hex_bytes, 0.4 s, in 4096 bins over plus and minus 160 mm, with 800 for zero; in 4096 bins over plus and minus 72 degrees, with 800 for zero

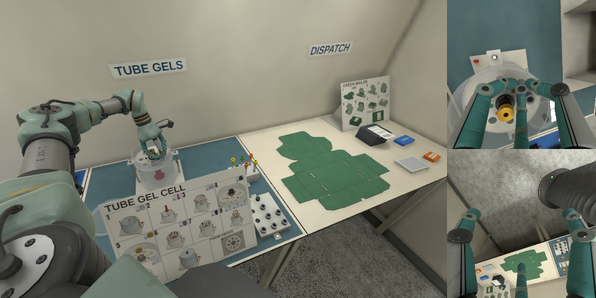R 541 203 -95, 0 100 0, -84 0 54, 142, tips 0 -82 147, 71 41 147, -71 41 147. L -263 520 573, 25 96 -16, 63 -28 -72, 17, tips 0 16 146, 14 -8 146, -14 -8 146. Base. Head 33 40. Camera 1549, 0 65 76, 100 0 0

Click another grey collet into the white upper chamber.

8008008008008008000008008008008008008008008008007E97CF84A800800800FCC800800800800800800800800800800800800800800
